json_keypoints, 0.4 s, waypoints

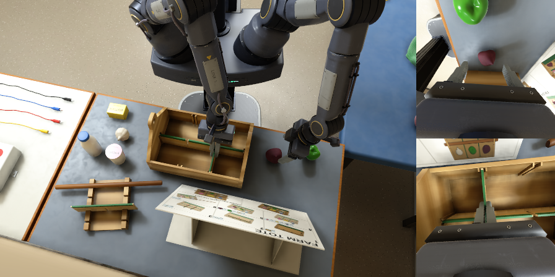R 419 3 861, 34 -6 -94, -18 -98 0, 3. L 405 235 883, -8 -33 -94, 97 -23 -1, 81. Base. Camera 860 35 1892, -43 -5 -90, -5 100 -3
{"right": {"points": [378.2, 11.1, 973.0, 421.2, 14.9, 860.5, 417.1, -7.9, 860.5]}, "left": {"points": [415.3, 275.2, 996.2, 454.5, 223.7, 883.2, 356.1, 246.8, 883.7]}, "base": [0.0, 0.0, 0.000]}

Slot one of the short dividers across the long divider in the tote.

{"right": {"points": [378.1, 11.2, 972.6, 423.1, 26.1, 860.0, 415.0, -18.8, 860.1]}, "left": {"points": [415.2, 274.9, 996.3, 454.5, 223.5, 883.3, 356.1, 246.5, 883.8]}, "base": [-0.3, 0.0, 0.000]}
